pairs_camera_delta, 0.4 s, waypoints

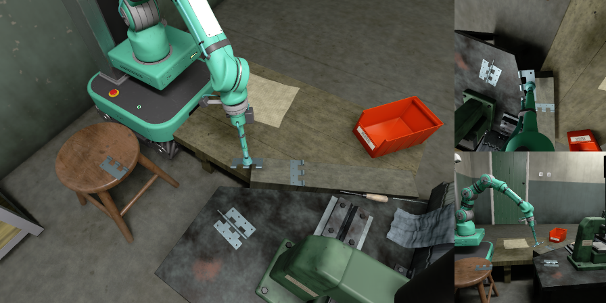R 65 33 848, 20 72 66, 11 -69 72, 0. Camera 885, -3 -54 -84

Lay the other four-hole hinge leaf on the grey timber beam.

position x=+66 y=-4 z=+20 rotation rx=+9.5 ry=-6.3 rz=+1.1
